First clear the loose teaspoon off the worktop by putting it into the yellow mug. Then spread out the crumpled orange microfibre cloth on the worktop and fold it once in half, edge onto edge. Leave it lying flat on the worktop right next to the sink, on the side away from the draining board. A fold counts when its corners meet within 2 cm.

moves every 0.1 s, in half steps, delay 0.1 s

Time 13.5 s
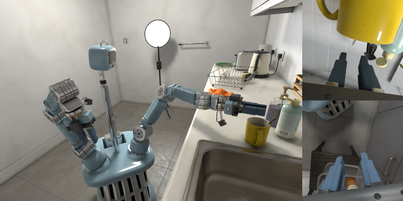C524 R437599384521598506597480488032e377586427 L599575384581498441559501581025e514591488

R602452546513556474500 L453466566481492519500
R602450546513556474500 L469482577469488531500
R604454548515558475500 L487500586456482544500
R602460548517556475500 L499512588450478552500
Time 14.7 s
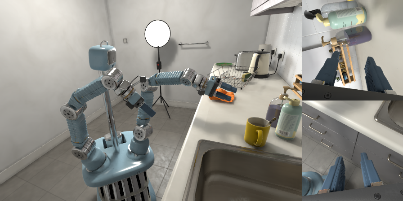C524 R501589412569572501516487402032e394585435 L595581435584538460476590536050e488583508

R571504533527534479500 L501520588446466550500
R545502520517522487500 L501520588450458544500
R520500507508512492500 L500520590452450540500
R506498502 L500520592452444538500
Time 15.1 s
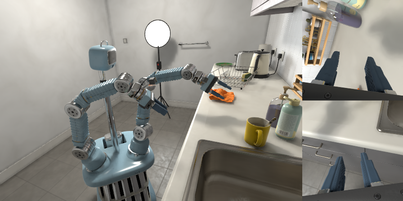C524 R511590417576565499498500400032e397585438 L595585450580549465447585498050e485583511

L502520594454442538500
L502520594456442538500
L500520592456442538500
L498520590457442536500
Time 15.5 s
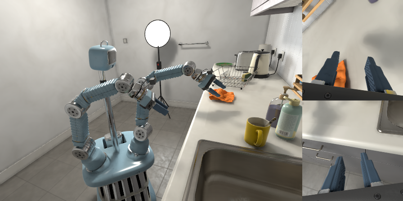C524 R512590417576565498497500400032e397585438 L596590469576561479437560450050e482583510

L498520590455440536500
L499520588455442536500
L497520586457444536500
L497518578461450532500
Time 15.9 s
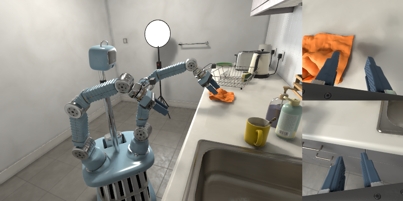C524 R512590417576565498497500400032e397585438 L596595488563576486458519411050e486583507

L498512560471460525500
L499506538481474517500
L497502518492488510500
hold
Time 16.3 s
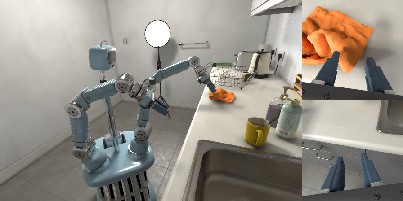C524 R512590417576565498497500400032e397585438 L596598497555582486476500403050e491584507

L496496502
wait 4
R496494502
hold
R496494502
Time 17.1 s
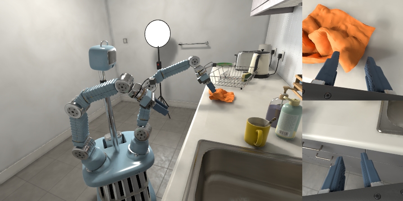C524 R512590417576565498497500400032e397585438 L596598497555582486476500403050e491584507

hold
hold
L498510502
L498526502
L498548502
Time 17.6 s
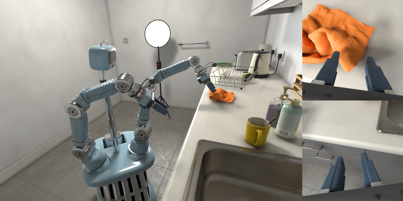C524 R512589417576565498497500400032e397585438 L596600497555582486476500403050e490583507

L498560502
L498556502
L496538502
L496518502
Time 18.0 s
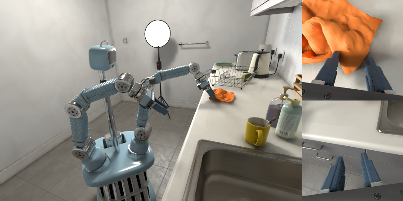C524 R512589417576565498497500400032e397585438 L596611497555582486476500403050e486583508

hold
hold
L498496500500498500495
hold
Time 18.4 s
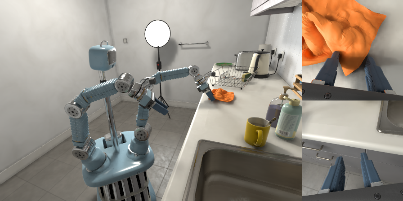C524 R512589417576565498497500400032e397585438 L596612497555582487476500403050e486583508

L498496500500500500495
L498496502500500500495
hold
L498496502500500498495
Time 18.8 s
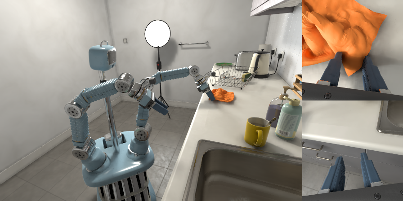C524 R512589417576565498497500400032e397585438 L596613497555582487477500403040e486583508

hold
L498496500500500500495
hold
L498496500500500500495
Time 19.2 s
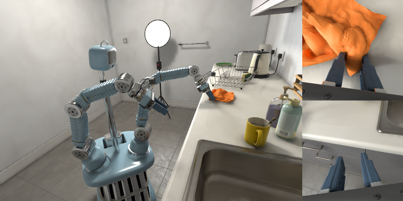C524 R512589417576565498497500400032e397585438 L596613497555582487477500403030e486583508

L496496502
L496496502498500500497
hold
L498496502500500500500
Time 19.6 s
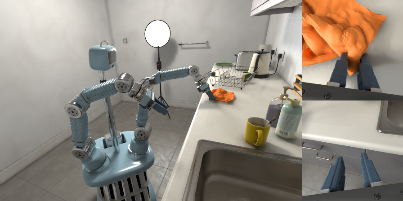C524 R512589417576565498497500400032e397585438 L596612497555582486477500403022e486583508

hold
L498496500500500500495
hold
L498496500500500500495
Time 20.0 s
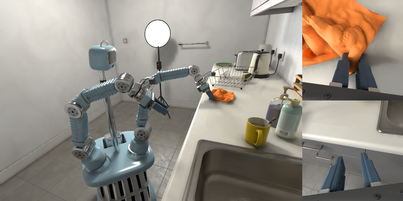C524 R512589417576565498497500400032e397585438 L596612497555582486477500403018e486583508

hold
L498496502500500500496
hold
L498498502500500498497
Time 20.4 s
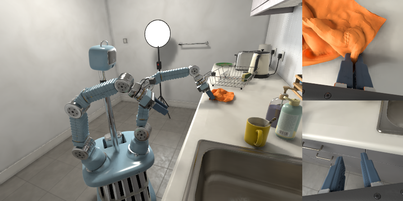C524 R512589417576565498497500400032e397585438 L596612497555582487477500403008e486583508

hold
hold
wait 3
L496482496
L494464492
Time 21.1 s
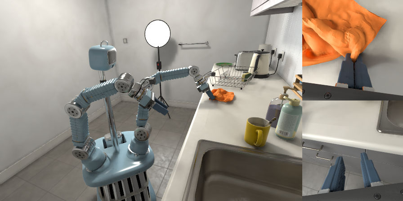C524 R512589417576565498497500400032e397585438 L596612497556582487477500403006e486583508

L491434484
L485414477
L475410467500502500500
L464420459500504500500e507498478
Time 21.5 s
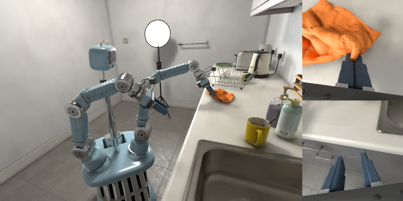C524 R512589417576565498497500400032e397585438 L594599493556582487477500403006e489583506

L444442448500508500500e477492471
L428468441500510500500e449490472
L415488433498512500500e427490479
L409500434498514500500e417492481
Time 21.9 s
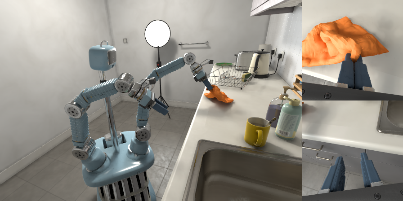C524 R512589417576565498497500400032e397585438 L583590483555582484471501404006e480581501

L404512442500514500500e405496472
L402524454500514500500e399502460
L401538468500514502500e394510452
L401548480500516502500e392518448
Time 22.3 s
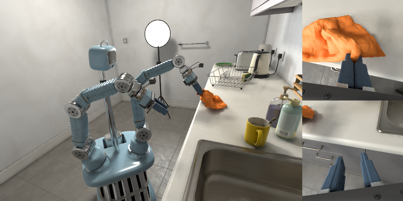C524 R512589417576565498497500400032e397585438 L567593473554582480464501407006e465581497

L406558490500514502500e400526448
L418562493500512500500e411528468
L446562490500510502500e440522490
L481554485500508502500
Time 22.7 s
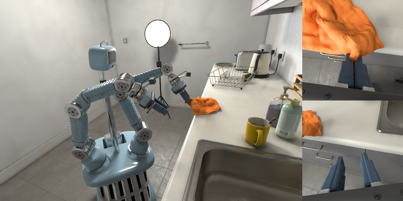C524 R512589417576565498497500400032e397585438 L547606469552582474454501411006e441587487

L521532475
L551506464500504500500
L566490455500506500500
L564486450498512500500
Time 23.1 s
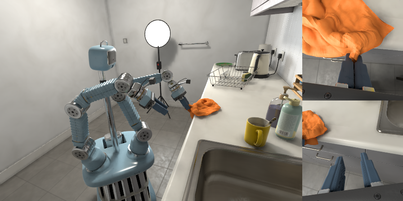C524 R512589417576565498497500400032e397585438 L552612463550582473451500413006e448584486

L546488458498512500500
L529492471498510498500
L513494484500506498500
hold
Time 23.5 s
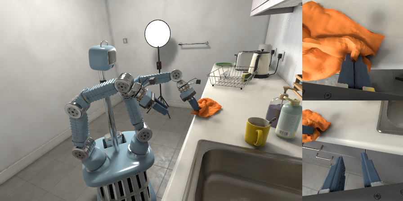C524 R512589417576565498497500400032e397585438 L561611455548582469445500416006e457582487

hold
hold
hold
hold
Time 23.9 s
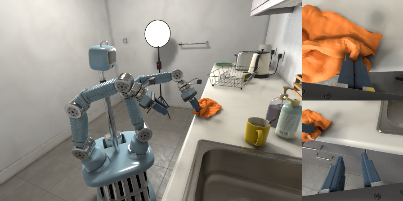C524 R512589417576565498497500400032e397585438 L561610455548582469445500417006e457582487

hold
hold
hold
hold
R505500514500498498497 L504498496
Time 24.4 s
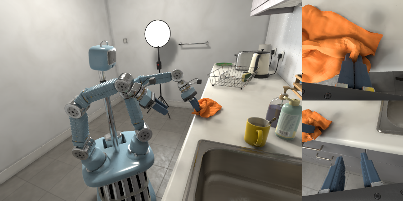C524 R512589417576565498497500400032e397585438 L561610455548582469445500417006e457582487

R517506531 L510498490
R534514559498494494500 L523498481
R549522580498490492500 L531496477
R556526594500488490500 L529496479
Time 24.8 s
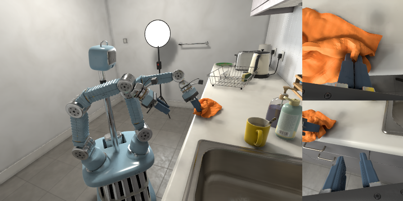C524 R517592425578562500500500400029e399585441 L564611452548582469445500417006e462582486

R554524590500490492500 L519496485500502500524
R539516572500492492500 L508496492
R526510547500494494500 L502494498
R511502522 L496484502
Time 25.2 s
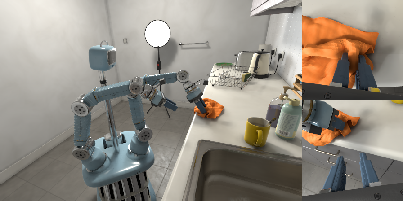C524 R527597441581558505507500400029e403585444 L568611450547582469444500417030e465581486

L494470504
R498496502 L498448510
L507432520500504500500
L533430535502510502500
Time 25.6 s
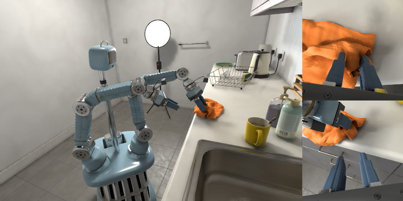C524 R528597442581558506508500400029e403585444 L568604451547582468444500417030e468581487

R498498502 L560438548504516504500
L580448557504518506500
L582454557504518506500
L564464549504514504500
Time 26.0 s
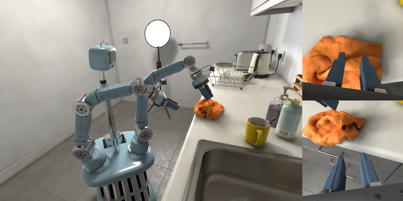C524 R528597443581558506508500400029e403585444 L578593458542584466437500423030e485581492

L543476534502510502500
L519486517
R496496500 L506492506
hold
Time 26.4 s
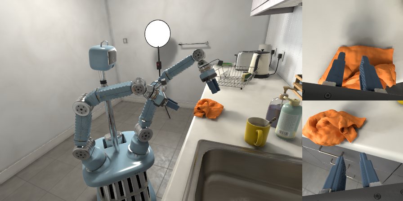C524 R528597442581558506508500400029e403585444 L589588466537586465431500428030e505587499

hold
hold
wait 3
R512500502
R530506505e536510511
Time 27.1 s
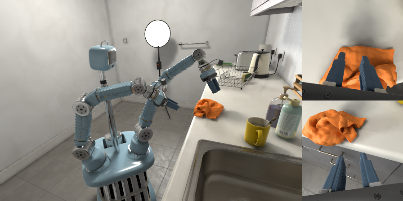C524 R528597442581558506508500400029e404586444 L588588466537586465431500427030e505587499

R562516510500498500500e567522515
R585520515
R599524516
R597524516
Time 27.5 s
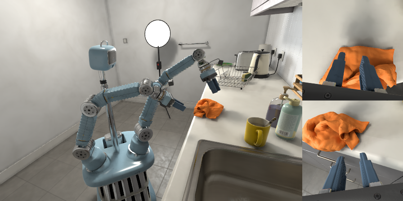C524 R542601444581558507508500400029e421592447 L589588466537586465431500427030e505587499

R574518513500498498500
R550510508
R522500503
R506498502
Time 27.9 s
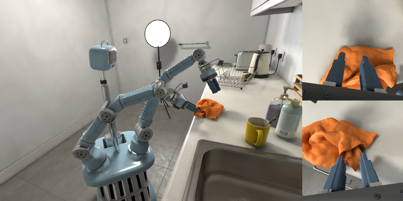C524 R556605446581558508509500400029e435603448 L588588466537586465431500427030e505587499

hold
hold
hold
L496498494500506500500
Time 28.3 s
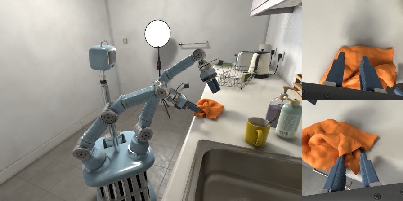C524 R556605446581558508509500400029e435602448 L588588466537586465431500427030e505587499

L493500482500510500500
L485506463500520500500
L480508449498528500500
L476510439498534498500
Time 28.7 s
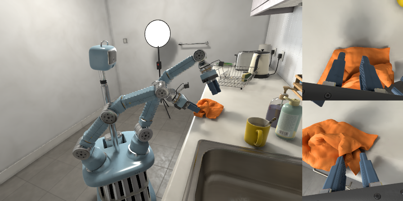C524 R556605446581558508509500400029e435602448 L587589461533586461424500435030e505587499

L477512435498536498500
L475512433498538500500
R498498502 L475514433498538500500
L475520435498538500500
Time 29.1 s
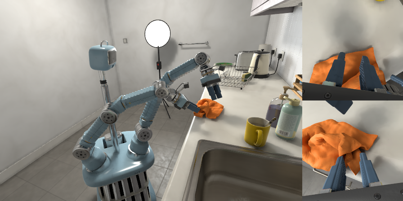C524 R556605446581558508509500400029e435602448 L582593446522585452409500458030e509589499

L472528439496538498500
L472536445494536498500
L474540455492532498500
L479534467492524500500
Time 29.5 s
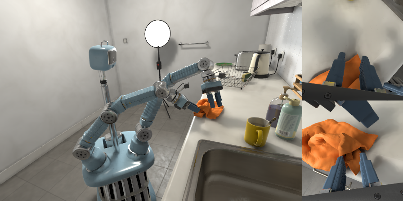C524 R556605446581558508509500400029e435602448 L577600434510583446402500482030e508588499

L487524481494514500500
L492510494
hold
hold
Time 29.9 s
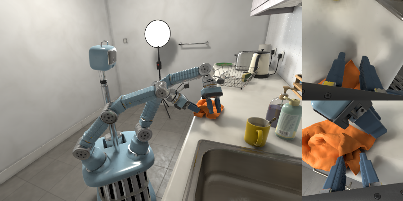C524 R556605446581558508509500400029e435602448 L575604431506582443401500488030e506587499

L498496500500502500500
hold
hold
hold
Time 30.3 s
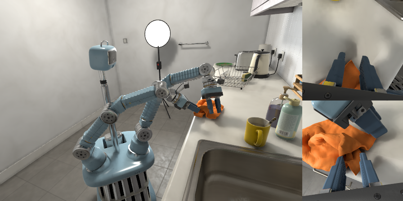C524 R556605446581558508509500400029e435602448 L576604431506582443401500489030e507588499

hold
R498502502 L496504502
R500508502500500498500 L496514502
R502520502 L496528502
R502530502 L498536500
R502530500 L498532502
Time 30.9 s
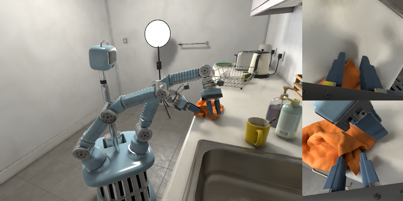C524 R557608446582557508509500400029e433601448 L575608431506582443401500489030e503586498

R500520500500500502500 L498522502
hold
R496502502
hold
